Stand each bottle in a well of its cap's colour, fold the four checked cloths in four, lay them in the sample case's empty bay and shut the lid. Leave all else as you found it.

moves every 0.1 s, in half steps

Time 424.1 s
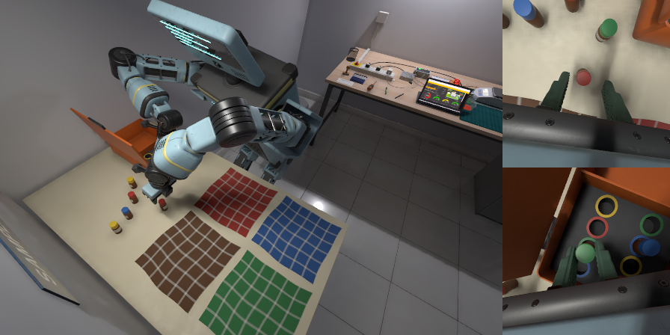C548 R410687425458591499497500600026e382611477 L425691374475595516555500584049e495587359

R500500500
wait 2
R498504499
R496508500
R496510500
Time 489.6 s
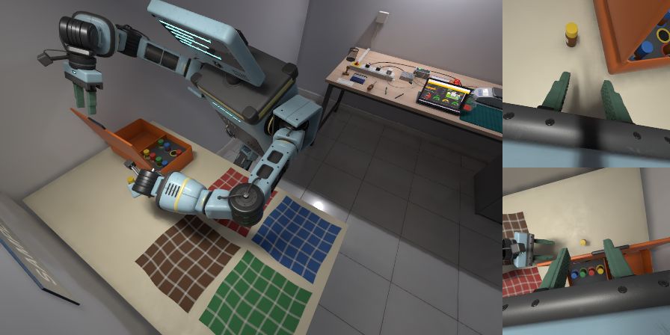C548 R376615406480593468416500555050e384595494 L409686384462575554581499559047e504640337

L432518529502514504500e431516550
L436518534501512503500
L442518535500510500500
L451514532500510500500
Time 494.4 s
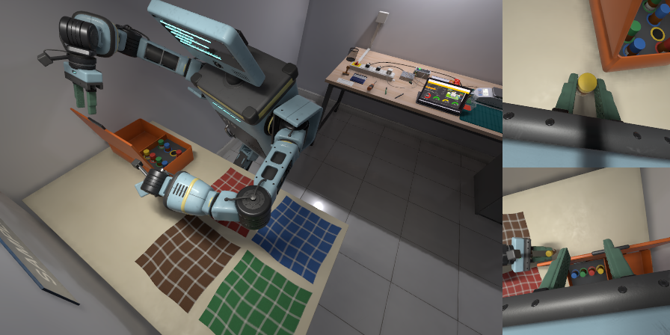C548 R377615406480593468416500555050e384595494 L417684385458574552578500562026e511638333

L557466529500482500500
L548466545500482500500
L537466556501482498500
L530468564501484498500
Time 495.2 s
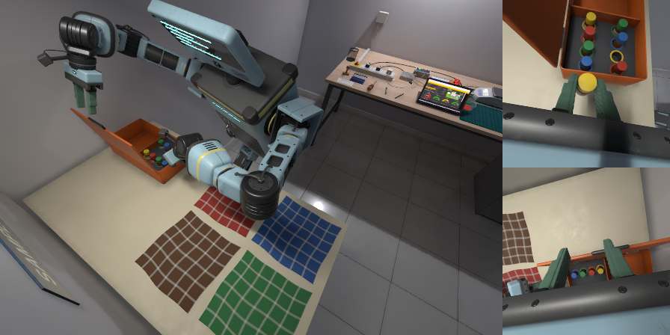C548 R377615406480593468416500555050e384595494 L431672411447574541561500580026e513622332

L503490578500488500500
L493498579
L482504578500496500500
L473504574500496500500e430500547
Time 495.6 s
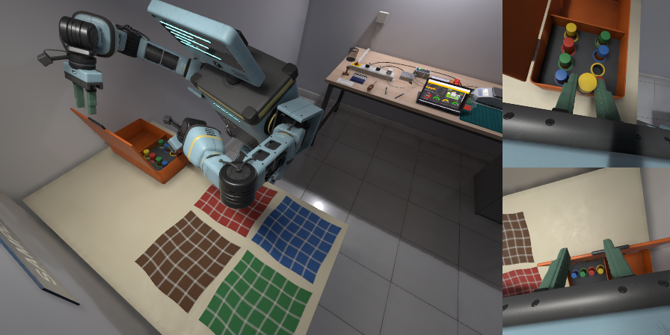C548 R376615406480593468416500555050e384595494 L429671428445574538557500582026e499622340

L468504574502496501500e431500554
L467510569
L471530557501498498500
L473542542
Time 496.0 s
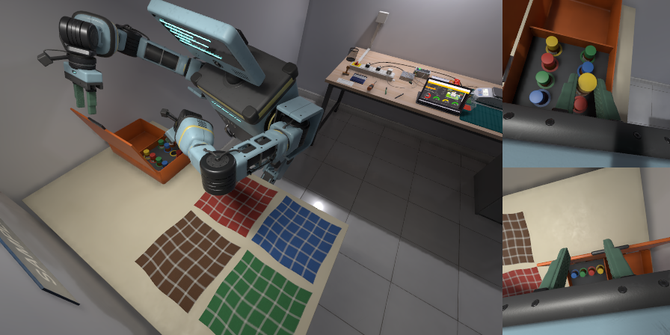C548 R376615406480593468416500555050e384595494 L422676442444574537555500583026e486624351

L484552523
L495548509
L500538500e498526503
L500528500e499516502
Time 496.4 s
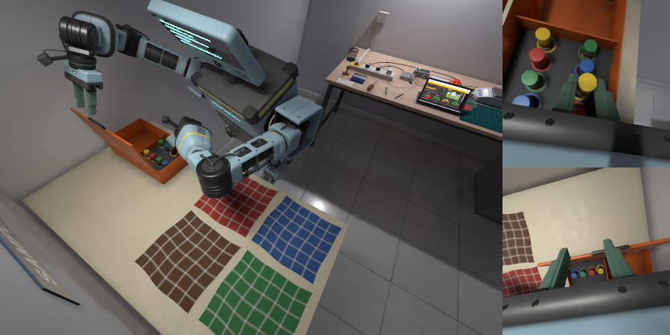C548 R377615406480593468416500555050e384595494 L420685444444574537555500583026e483632354

L500516500e499508502
Le500504500
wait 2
L501502498
L502506497
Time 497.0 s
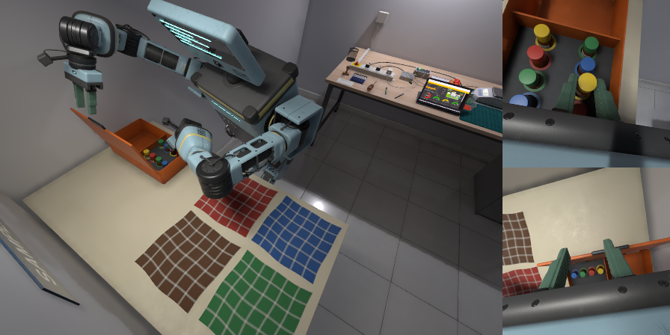C548 R376615406480593468416500555050e384595494 L420687444444574537555500583026e483633355

L502510497
L501510498
L498512499
L498512499
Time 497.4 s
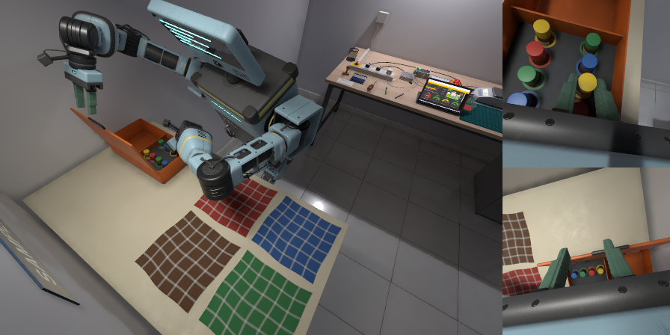C548 R376615406480593468416500555050e384595494 L420689443444574537555500583026e483635354

L500512500
L502510501
L500510500
L500510500
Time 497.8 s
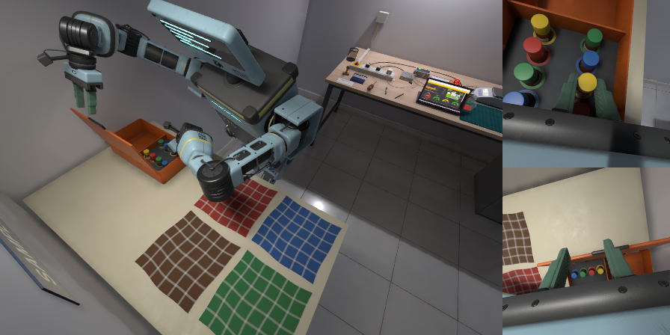C548 R376615406480593468416500555050e384595494 L421692443444574537555499583026e483637354

L500510500e499504502
L500512500e499504502
L500512500e499506502
L500512500e499508502
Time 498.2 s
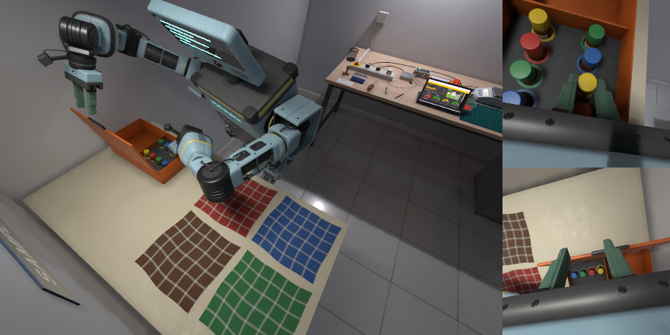C548 R376615406480593468416500555050e384595494 L421694443444574537555499583026e483638355

L500510500e499508502
L500508500e499506502
L500500500
hold
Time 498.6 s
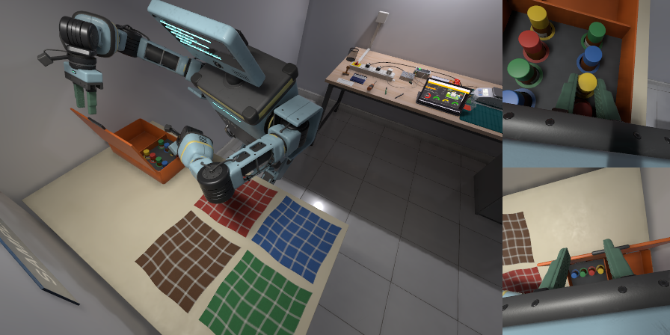C548 R377615406480593468416500555050e384595494 L421695443444574537555500583026e483639355

hold
hold
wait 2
L500500500500500500512
hold
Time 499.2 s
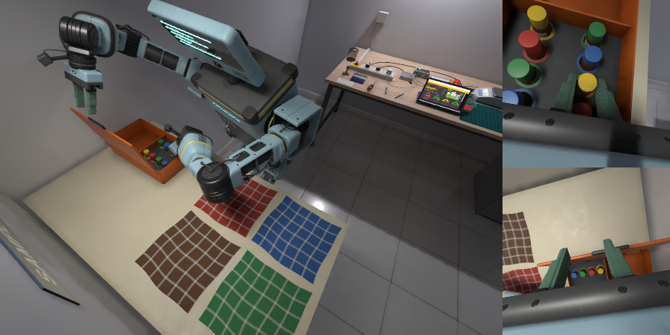C548 R376615406480593468416500555050e384595494 L421695443444574537555499583029e483639355

hold
hold
L500498500
L501484498
L504466498
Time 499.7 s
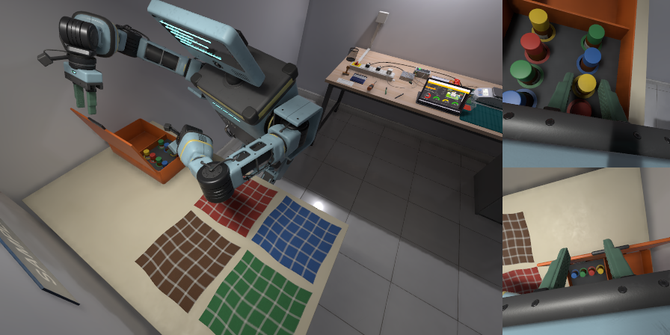C548 R376615406480593468416500555050e384595494 L421693443444574537555500583038e483638354

L511448493500500500503
L519434488498502499500e514448480
L531444472493512496500e526432471
L543460458491524492500e542430464
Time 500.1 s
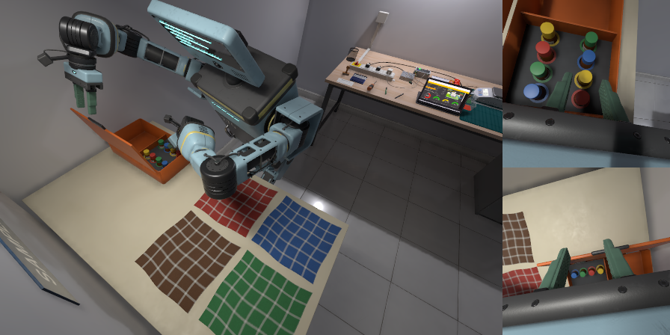C548 R376615406480593468416500555050e384595494 L426681438448577538560501580041e486627350

L550472443490528489500e558438453
L551480433492528490500e564454454
L551488425492526490500
L548486422489526491500
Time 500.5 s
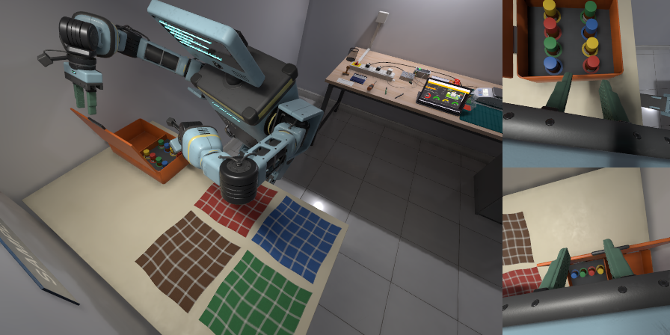C548 R376615406480593468416500555050e384595494 L437676424461582542575501566041e500617340

L545490424489528491500
L537496429490530489500
L528500440488532493500
L518500453485534498500
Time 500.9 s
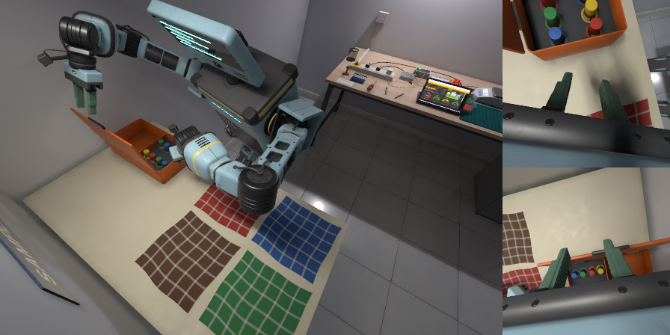C548 R376615406480593468416500555050e384595494 L445675409475587542588502547041e512617334

L513502459486534501500
L513502459486532501500e511494497
L513502459486532501500
L510502459485532503500
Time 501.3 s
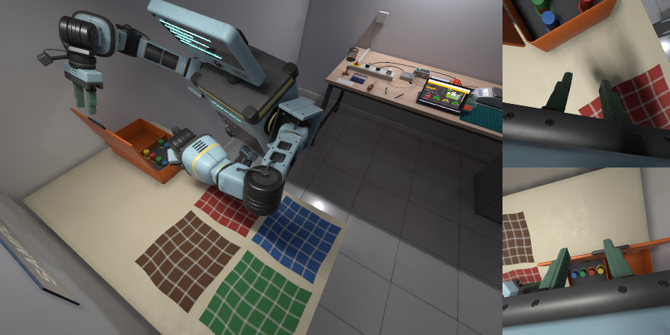C548 R377615406480593468416500555050e384595494 L447675401484591537597507524041e515617332

L509504461486532501500
L507502460486532501500
L509502461487532502500
L508502463487532502500
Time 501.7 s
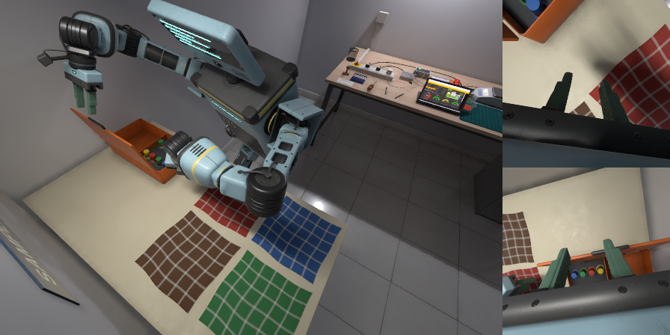C548 R376615406480593468416500555050e384595494 L449676392491595531600509499041e516617332

L507502465486532501500
L504504465485532503500
L502504464485532503500
L501502466486532501500
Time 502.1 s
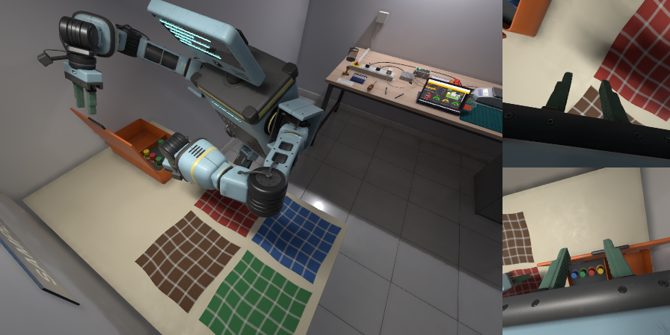C548 R376615406480593468416500555050e384595494 L450676384496598522596509474041e517617332

L500502468486532501500e496490502
L499504469486532501500e496490502
L498504471486532501500e495496501
L497504473487532502500e496496502
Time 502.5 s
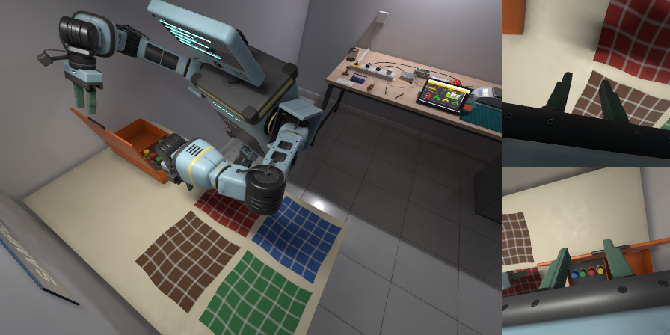C548 R376615406480593468416500555050e384595494 L450677378500599512587506450041e516616332

L495504474487532502500
L494504475487530502500
L493504480487526502500
L495504485490522501500
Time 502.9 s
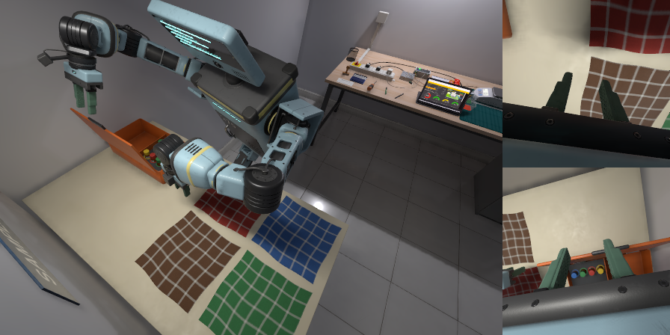C548 R376615406480593468416500555050e384595494 L449678373500600503574502433041e515615333

L495504488493516500500
L496502491495510501500
L498502496497506501500
L500500500
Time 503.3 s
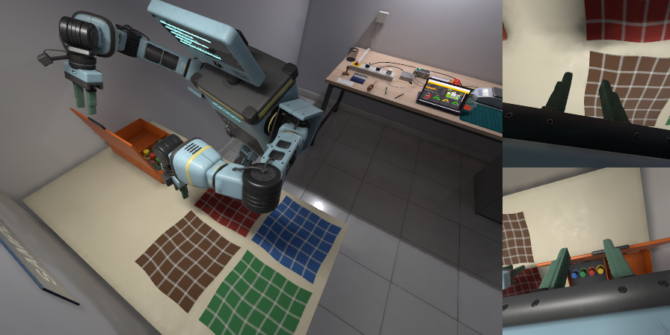C548 R376615406480593468416500555050e384595494 L448678371500600500569500427041e514615333

hold
hold
R500496500 L500496500
R502484501e493508491 L500484500499500502500e503504499
R503468502499500502500e490508485 L498470499e504504498
